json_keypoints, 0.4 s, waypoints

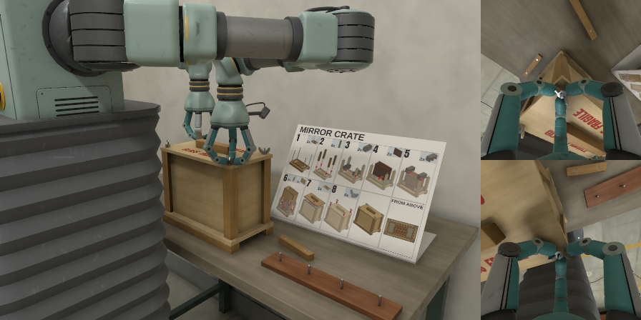R 361 -139 1026, 0 0 -100, -78 -63 0, 18, tips 0 -17 133, 16 9 133, -14 8 132. L 484 113 1025, -1 0 -100, 95 -31 -1, 15, tips 0 16 133, 13 -8 133, -12 -8 133. Base. Camera -227 -738 1261, 69 67 -26, 69 -72 -1
{"right": {"points": [362.0, -139.3, 1145.7, 376.3, -127.1, 1025.6, 346.7, -150.8, 1025.7], "thumb": [0.0, -16.7, 132.9], "index": [15.7, 9.1, 132.9], "middle": [-13.8, 8.1, 132.5]}, "left": {"points": [484.9, 113.1, 1144.9, 500.6, 107.7, 1024.8, 467.6, 118.3, 1025.0], "thumb": [0.0, 16.5, 132.9], "index": [13.0, -7.6, 133.0], "middle": [-12.3, -7.5, 132.9]}, "base": [0.0, 0.0, 0.000]}

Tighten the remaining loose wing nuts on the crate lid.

{"right": {"points": [360.8, -138.4, 1145.6, 375.3, -130.9, 1025.6, 346.5, -145.9, 1025.6], "thumb": [0.0, -13.0, 130.6], "index": [11.2, 6.6, 129.9], "middle": [-8.6, 4.9, 129.8]}, "left": {"points": [484.9, 113.9, 1145.6, 496.4, 107.0, 1025.5, 471.6, 120.6, 1025.7], "thumb": [0.0, 15.9, 132.6], "index": [8.0, -4.6, 133.0], "middle": [-10.1, -5.3, 132.3]}}
